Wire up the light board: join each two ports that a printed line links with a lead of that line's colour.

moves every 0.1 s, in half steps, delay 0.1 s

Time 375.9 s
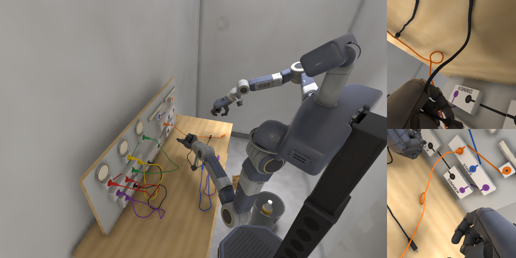C536 R544676529501599515400500504011t517529606i518566608m507543574r490540566l479539560e641599520 L480688482413495549463441428001t517466606i519444609m507455563r490457556l478458551e543686369

R563526524500532500500e545510495 L451554485477480506500
R545518515500522500500e529510497 L454532493486486505500
R527510508500514500500 L460516499492492503500
R514504503 L471506501
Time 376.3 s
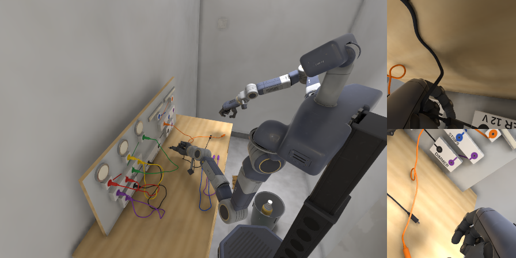C536 R557681535503599514404500526011t517529606i518566608m507543574r490540566l479539560e652599519 L468699479407497537476429433001t517466606i521444609m507455563r490457556l478458551e539686374

R504500499 L481502501
hold
hold
hold
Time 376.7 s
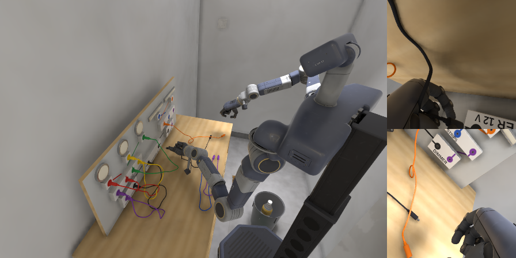C536 R557682535504599514404500527011t517529606i518566608m507543574r490540566l479539560e652599519 L466699479407497537476429434001t517466606i521444609m507455563r490457556l478458551e536685374

L496496501499498496500
L489496505500494493500
L480496506
L475498505
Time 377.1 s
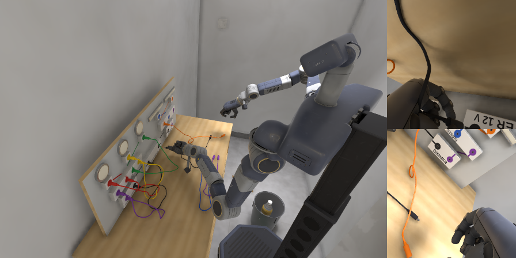C536 R557682535504599514404500527011t517529606i518566608m507543574r490540566l479539560e652599519 L464699481406500535475430433001t517466606i521444609m507455563r490457556l478458551e534684375

L472498505
L473498507
L479498505
L484498501
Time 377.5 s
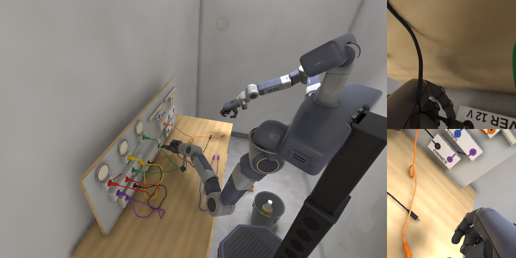C536 R557682535504599514404500527011t517529606i518566608m507543574r490540566l479539560e652599519 L458699482406500534476430433001t517466606i521444609m507455563r490457556l478458551e527682377

L488498501
L487498502
L486500500
L483498497
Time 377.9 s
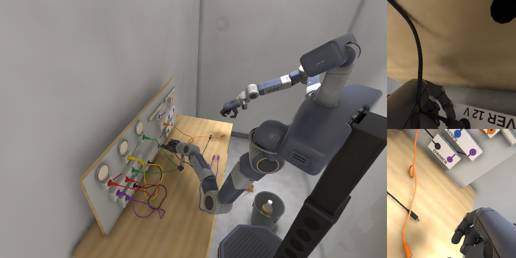C536 R557681535504599514404500527011t517529606i518566608m507543574r490540566l479539560e652599519 L456699483406500535475430433001t517466606i521444609m507455563r490457556l478458551e526681378

L479498498
L477498499
L479498498
hold
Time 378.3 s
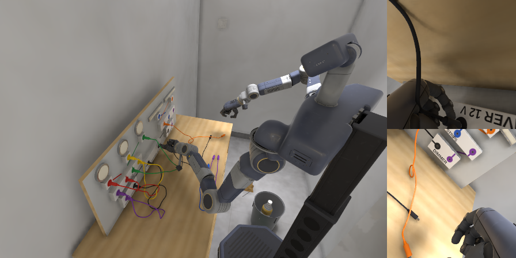C536 R557682535504599514404500527011t517529606i518566608m507543574r490540566l479539560e652599519 L453699483406500535475430433001t517466606i521444609m507455563r490457556l478458551e523680379

hold
hold
L498496497
L503498498
L503498498t502492496i500509493m500500503r500501502l500501501
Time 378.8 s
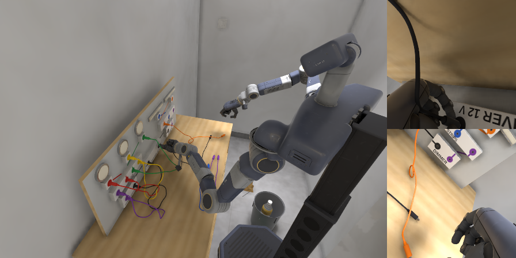C536 R557682535504599514404500527011t517529606i518566608m507543574r490540566l479539560e652599519 L453699483406500535475430433001t517466606i521444609m507455563r490457556l478458551e524680379

L505498497t501500499i498500497m500501506r500502506l501501503
L505498497t501505500i497492498m500501510r500503507l501502507
L508498497t500507501i497490499m500501509r500501507l500501505
L509498496t500507501i497491500m500500507
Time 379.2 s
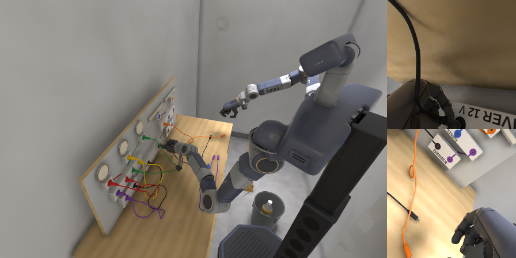C536 R557682535504599514404500527011t517529606i518566608m507543574r490540566l479539560e652599519 L453699483406500535476430433005t518468606i519440607m507457571r490460562l479460556e524680378

L513498494t500502500i499496500m500500502r500499503l500500502
L520500494i499500500r500500502
L526500492i500501500
L523498491l501500501
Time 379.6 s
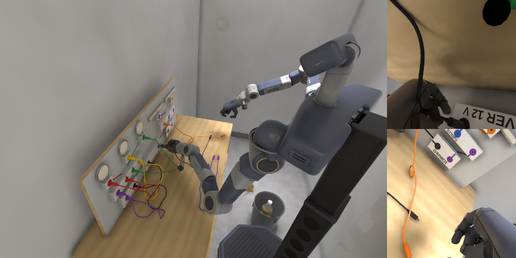C536 R557682535504599514404500527011t517529606i518566608m507543574r490540566l479539560e652599519 L457699482406500535475430433012t517472606i517434608m507457574r490460566l478460558e528682377

L517498493
hold
hold
hold
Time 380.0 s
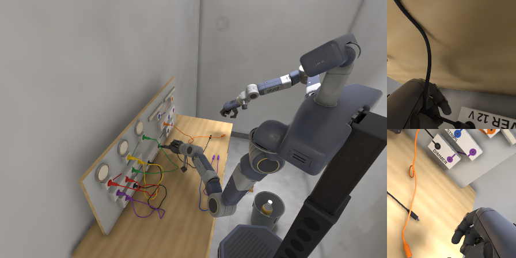C536 R557682535504599514404500527011t517529606i518566608m507543574r490540566l479539560e652599519 L460699482406500535475430433012t517472606i517434608m507457574r490460566l479460559e529683377

hold
L498498497501506504500
L495500496502510510500t500496500i500504500
L492502496504512512500i501505500
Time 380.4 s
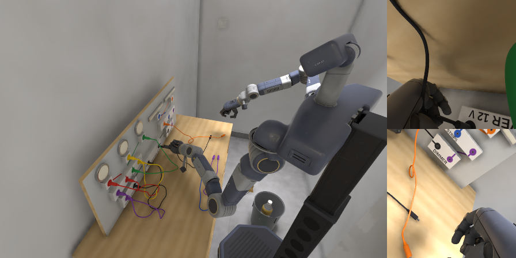C536 R557682535504599514404500527011t517529606i518566608m507543574r490540566l479539560e652599519 L459698482407497537475429434012t517472606i517434608m507457574r490460566l479460559e529683376

L493502497504510512500t500496500i501505500
L496500498502506506500i501505500
Lt500498500i500505500
Lt500498500i500505500
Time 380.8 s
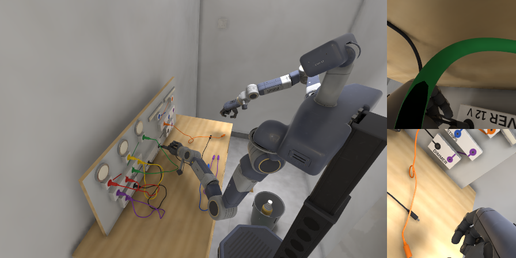C536 R557682535504599514404500527011t517529606i518566608m507543574r490540566l479539560e652599519 L458699482410491543476429434004t518467606i519441608m507457574r490460566l479460559e530683374

Lt500497500i500505500
Lt500497500i501505500
Lt500497500i501505500
Lt500501500i500501500
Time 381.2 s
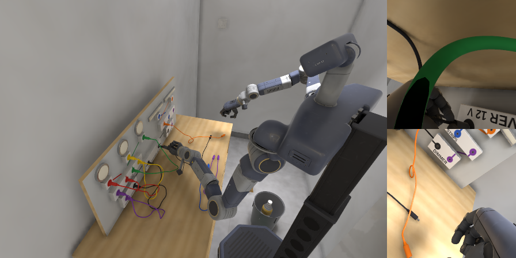C536 R557682535504599514404500527011t517529606i518566608m507543574r490540566l479539560e652599519 L459699482410491543476429434000t517464607i519446608m507457574r490460566l479460559e530683374

Lt501497498i501504498m500500499r500500499
Lt501492495i502508494m500500497r500500497l500500497
Lt501488494i502511493
Lm500500497r500500497
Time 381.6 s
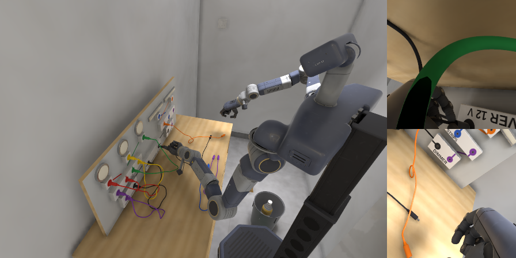C536 R557682535504599514404500527011t517529606i518566608m507543574r490540566l479539560e652599519 L459699482410491543476429434000t518464606i522447608m507457572r490460564l479460558e530683374

L498500497501500502500m500500497r500500497l501500498
Lm500500497l501499498
L498498497m500500497r500500497l501499498
Lm500500497r500500497l500500498
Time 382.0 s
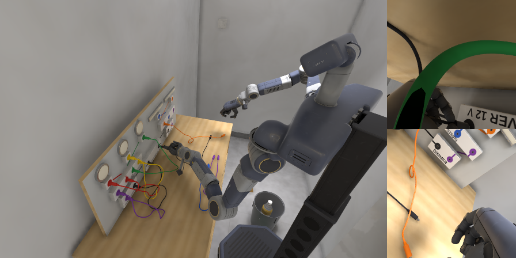C536 R557682535504599514404500527011t517529606i518566608m507543574r490540566l479539560e652599519 L459699482410490543476429434000t517464606i519447608m507457568r490460561l479460554e530683374

hold
Lm500500497r500499497l500500498
L496498498
L493498497
L489498498m500499498r500499499l500499499
L483496497
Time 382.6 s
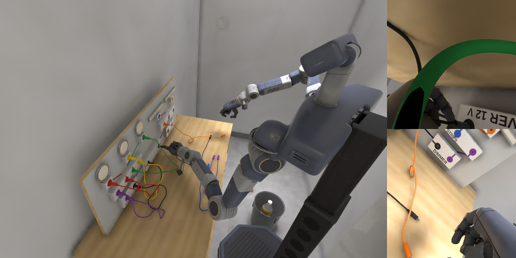C536 R557682535504599514404500527011t517529606i518566608m507543574r490540566l479539560e652599519 L459699482410491543476429434000t517464606i519447608m507457565r490459557l479460552e530683374

L475496495
L469496497m500499499r499499499
L466496497
L467494494
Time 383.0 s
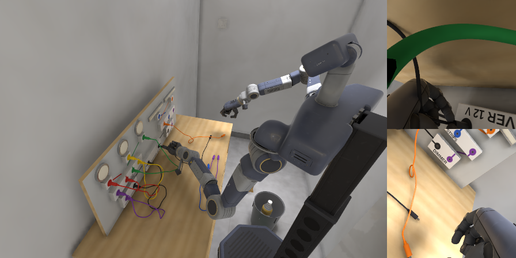C536 R558681535503599514404500527011t517529606i518566608m507543574r490540566l479539560e652599519 L457699482410491543475429434000t517464605i519446607m507455563r490458556l478459551e527682374

hold
hold
hold
L479496495
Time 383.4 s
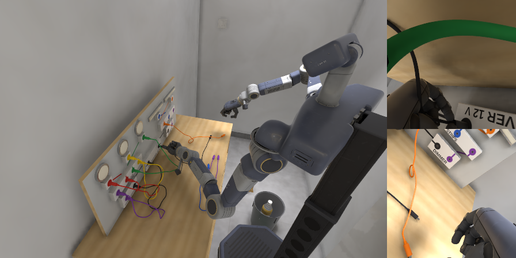C536 R558681535503599514404500527011t517529606i518566608m507543574r490540566l479539560e652599519 L457699482410491543475429434000t517464605i519446607m507455562r490458556l478459551e527681374

L491496494
L498498494
L502498496
L502498496
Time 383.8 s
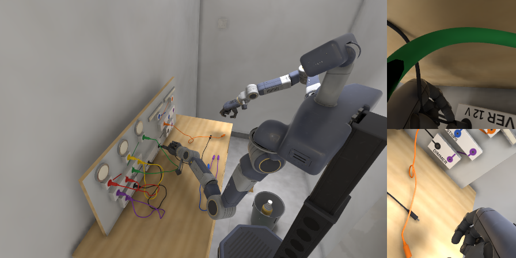C536 R557682535504599514404500527011t517529606i518566608m507543574r490540566l479539560e652599519 L457699482410491543476429434000t517464606i519446608m507455562r490458556l478459551e529682374

L502496496
hold
L501498497t502492496i502509495r500499499
R501498497500502500500 Lr500499500
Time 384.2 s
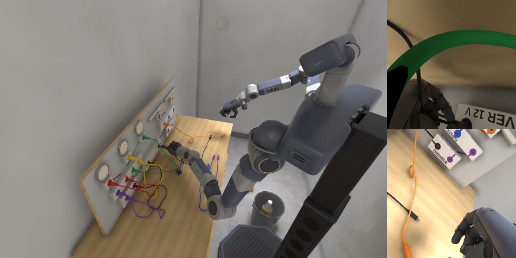C536 R557682535504599514404500527011t517529606i518566608m507543574r490540566l479539560e652599519 L457699482410490543476429433000t517464606i520446608m507455562r490458556l478459551e529682374

R501502497500506500500 L502498496t500498498i499503497m500501503r500500501l500500501
R499506498500510500500 Lt499509501i494488500m500502507r500502506l500501503
R498512497499518498500 L505498497t498518501i493477500m500501507l500501505
R497518495500528500500 L508500497t498519501i496476500m500501508r500501508l500501504
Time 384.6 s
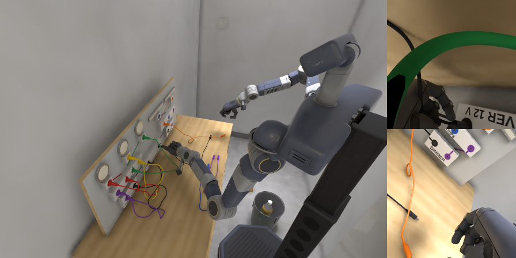C536 R557683535505599513406500535011t517529606i518566608m507543574r490540566l479539560e651600519 L458698482410490543476429433010t517471607i519437608m507457568r490459561l478460554e529683374

R497524495500536500500e474524508 L512500496i497485499m499500507
R495528496500542500500e462532509 L518498495t500505499m499500504r500501503l500500502
R494536495500544500500e458542510 L534498493i499499500r500500501
R495540496503542501500 L550498492r500500501
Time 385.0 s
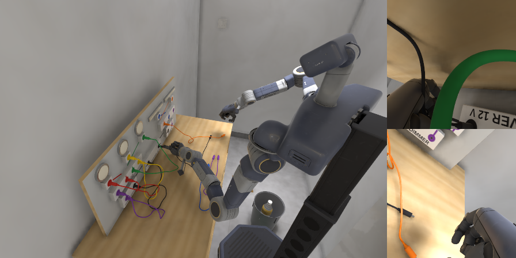C536 R556689535508599511418501557011t517529606i518566608m507543574r490540566l479539560e647604520 L461699481410490543476429433029t516483607i516422607m506457574r490460565l478460557e531684373

R498544497503534501500 L570494493l501500501
R498544497500524500500 L576492494
R501528497500512500500 L550494495502500499500e533508494
R501508497500504500500 L518496497l500501501e490500490
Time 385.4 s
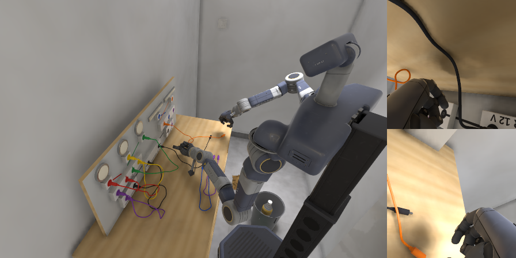C536 R555698534511599509433500574011t517529606i518566608m507544574r490540566l479539560e640614522 L475698480410491543476430433029t516483607i516422607m506457574r490460566l479460558e544687372

Le470494489
Le466492490
R499502498 L509498496502502499500t501494500i501506500e478494486
R502518499500502500500 L543486495506506498500t501488500i501512501l501500501e513500481
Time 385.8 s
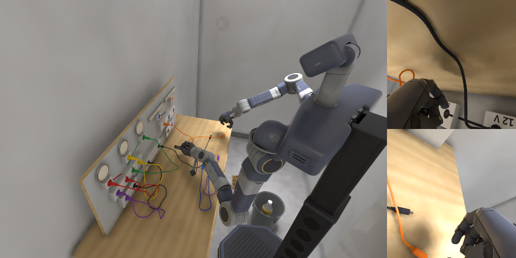C536 R555699534511599509434500575011t517529606i518566608m507544574r490540566l479539560e639616522 L476698480410491543475430433028t516483607i516424607m506457574r490460566l478461559e540686369

R503528498500504500500 L569470494512512496500t501495500i500501500e529502472
R503524498 L570458493520518494500t500497499i500502499m501500498r500500498l501500499e510496459
R502514499 L562452491526522492500t500502500i500504500m501500500r500500499l500501500e480486446
R499506498 L555444488531528486500t500497500i500505500l500500501e457474438
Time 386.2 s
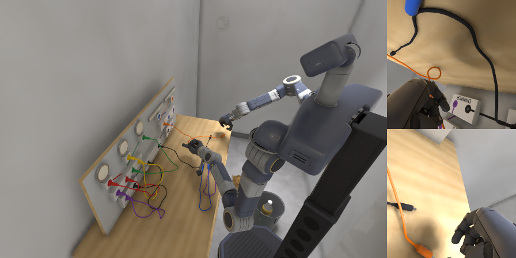C536 R556704534511599509435501576011t517529606i518566608m507544574r490540566l479539560e638619521 L491689479416488552464441428018t517476606i517430607m506457573r490460565l479461559e542685360

L553436485535534480500t501498500i501504500m500500501r500500501l500500501e444466434
L550430485537536477500t500496500i500502500e441460439
R501498497 L551428486536536475500t500501499i500502499e441456451
L550428487534534476500t500497498i501506498m500500498r500500498l500500498
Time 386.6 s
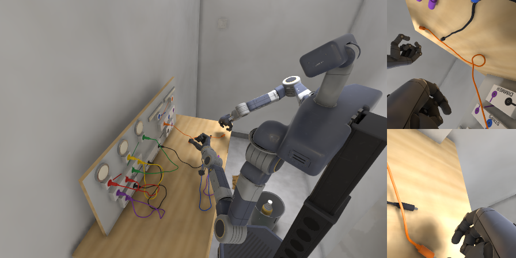C536 R555704534511599509435501576011t517529606i518566608m507544574r490540566l479539560e638619521 L502675477429485569437469429013t517473606i517434608m506457574r490460566l479461560e531677347

L545434488532532476500t500501500i500501500m499500500r500500499l500500499
L539444490526526477500t501496499i501504499m500500499r500500499l500500499
L531454493519520482500t500500501i499497501m500500501r500500501l500500501e476480490
L524468496512516486500e485488496
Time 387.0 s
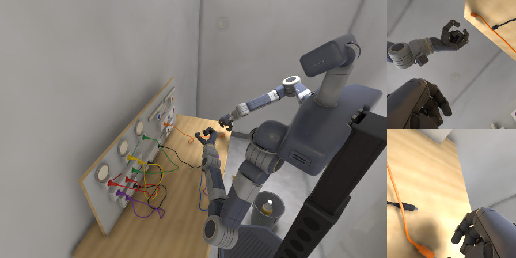C536 R555704534511599509435501576011t517529606i518566608m507544574r490540566l479539560e638619521 L511664476440482578422492438009t517471605i518437607m506457573r490460565l478461559e523670343

L515480497509510492500e489492498
L508490497505504497500e494498502
Le498500501
hold
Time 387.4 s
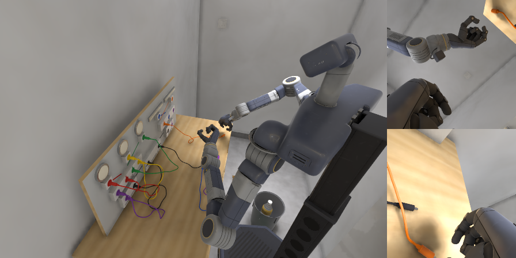C536 R555704534511599509435501576011t517529606i518566608m507544574r490540566l479539560e638619521 L513660476444481581418500443011t517472606i517434608m506457574r490460566l478461560e521668342

R502498499
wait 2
R502506499
R501516497501498502500
R501528497e494514499
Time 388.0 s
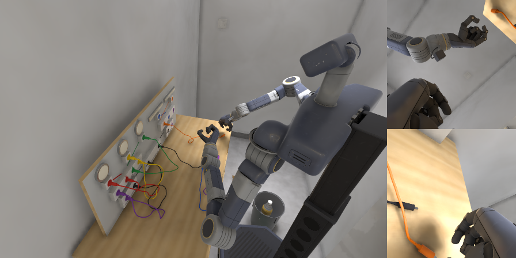C536 R555705534511599509435500576011t517529606i518566608m507544574r490540566l479539560e638620521 L513660476444481581418500443011t517472606i517434608m506457574r490460566l478461560e521668342

R502536499500498500500
R501540497500498500500
R501540497
R501536497
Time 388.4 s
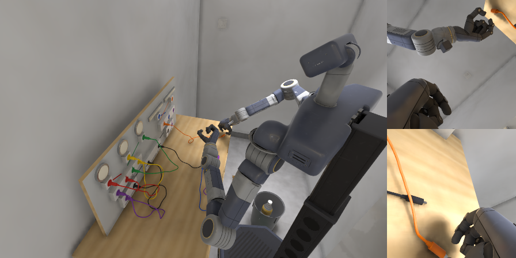C536 R555713534510599509434500575011t517529606i518566608m507544574r490540566l479539560e637624521 L513660476444481581418500443011t517472606i517434608m506457574r490460566l478461560e521669342

R502528499t500504500i500496500
R502516499t500505500i500495500
R502508499i500495500
Ri501495500
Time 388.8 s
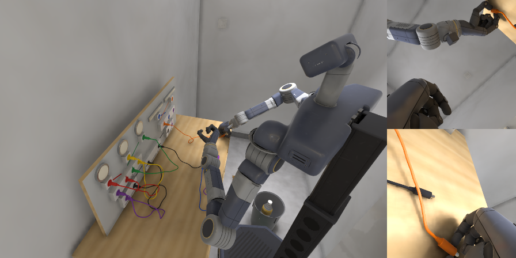C536 R555719534510599509434500575005t517532606i518562608m507543574r490540566l479539560e636629520 L513660476444481581418500443011t517472606i517434608m506457574r490460566l478461560e521669342

R501502497i500495500
Rt500501500i500495500
Rt500498500i500499500
Rt501503498i501497498m500500499r500500499l500500499
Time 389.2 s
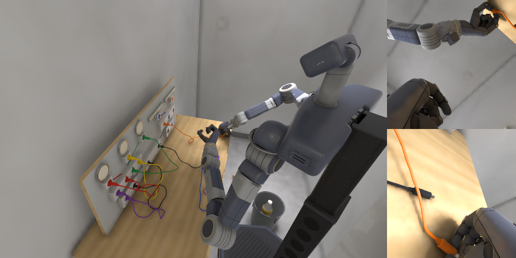C536 R555719534510599509434500575003t517533607i518558608m507543574r490540566l479539560e636629520 L513660476444481581418500443011t517472606i517434608m506457574r490460566l478461560e521669342

Rt501507496i501494497m500500497r500500497l501500497
R502496496t501510495i501492496e497490502
R502486496i501492496m500500497r500500497
R498474497500496500500t501510496i502491496m500500497r500500497l501500498
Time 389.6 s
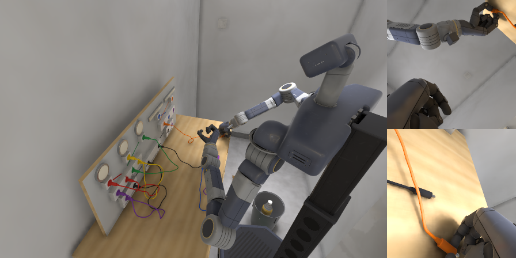C536 R555718534510599509433500575000t518535605i519557607m507544571r490540563l479539557e636628520 L513660476444481581418500443011t517472606i517434608m506457574r490460566l478461560e521669342

R493464493500492500500m500500497l500500498
R483452485500484500500i502490495m500500497r500500497l500500498
R472446478498476501500m500500497r500500497l500500498e492454506
R458444468498466501500
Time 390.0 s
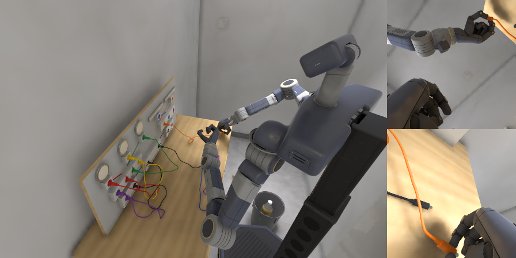C536 R551708531509599510425500566000t518535606i519557607m507544567r490540560l479540554e635621521 L513660476444481581418500443011t517472606i517434608m506457574r490460566l478461560e521669342

R448444461498458501500m500500497r500501498l500501498
R439446455497452502500e470450499 Le498498501
R435448452497448502500e463444496
R437448451497448502500m500501498r500501499l500501498e455444492
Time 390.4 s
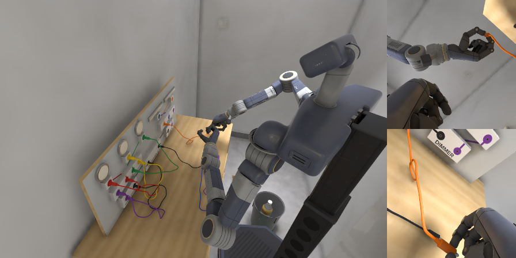C536 R538697522504599510407500537000t518535606i519557607m507544564r490541558l478540553e629609521 L513660476444481581418500443011t517472606i517434608m506457574r490460566l478461560e521669342

R437448451497448502500e457458491
R435448452496446501500e463482492
R435448452496446501500r499501499e467508494 L500500500
R436448450497446499500 L498502508
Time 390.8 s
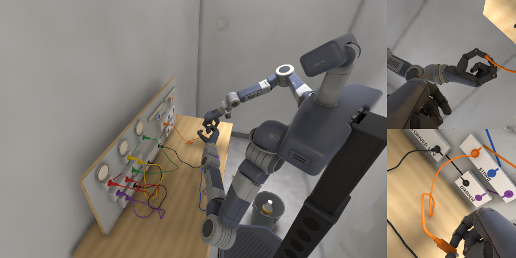C536 R523686512500600509400500498000t518535606i519557607m507545563r490542557l478541551e621604519 L513660476444481581418500443011t517472606i517434608m506457574r490460566l478461560e521669342

R436448450497446499500 L495502518
R438452453497448499500 L487506531
R443456457497450499500 L485510542
R453462464497458499500e441520478 L483512546
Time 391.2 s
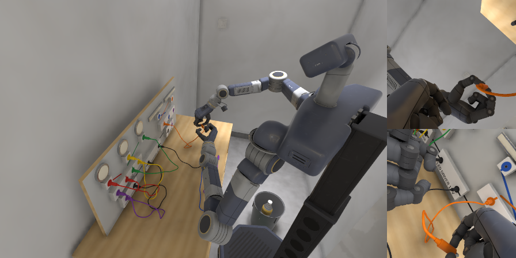C536 R511676503498600506407500464000t518535606i519557607m507545563r490542556l478541551e613611518 L511661481444481581418500443011t517472606i517434608m506457574r490460566l478461560e519670346

R463470472498468501500e446506479 L484510543
R475478478498478501500 L490508534
R487484485498486501500 L494504523
R495490493500492500500 L498500511
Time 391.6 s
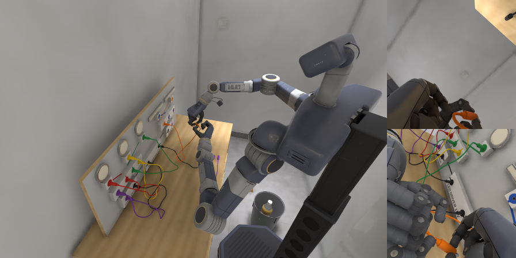C536 R503670496497600504417499444000t518535606i519557607m507545563r490542556l478541551e602614513 L507664490444481581418500443011t517472606i517434608m506457574r490460566l478461560e516672356

hold
hold
hold
hold
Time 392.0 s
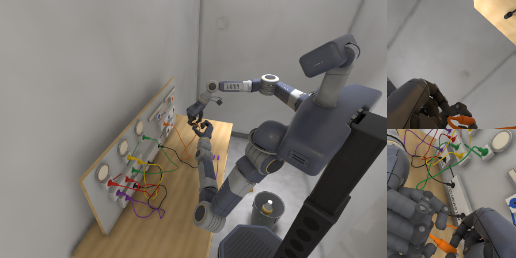C536 R502670496497600504418500443000t518535606i519557607m507545563r490542556l478541551e601614513 L507664491444481581418500443011t517472606i517434608m506457574r490460566l478461560e515672357

hold
L504500499
hold
hold
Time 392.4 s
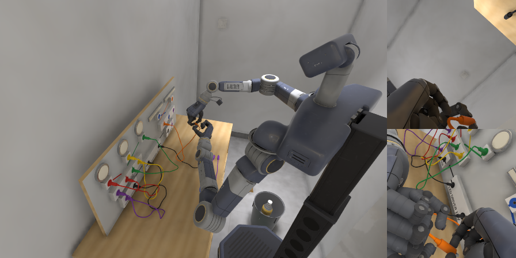C536 R502670497497600504418500443000t518535606i519557607m507545563r490542556l478541551e601614513 L507664491444481581418500443011t517472606i517434608m506457574r490460566l478461560e516672357

hold
hold
hold
hold
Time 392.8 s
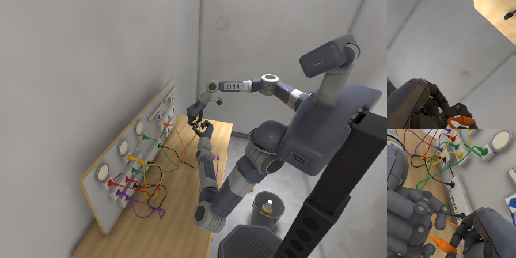C536 R502670497497600504418500443000t518535606i519557607m507545563r490542556l478541551e601614513 L507664491444481581418500443011t517472606i517434608m506457574r490460566l478461560e516672357

hold
hold
hold
hold
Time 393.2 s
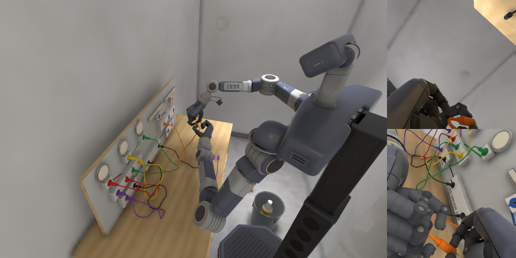C536 R502670497497600504418500443000t518535606i519557607m507545563r490542556l478541551e601614513 L507664491444481581418500443011t517472606i517434608m506457574r490460566l478461560e516672357

L498502504501502502500
L494506509503502501500
L494508512504504502500
L492508513504504502500t500496500i500504500
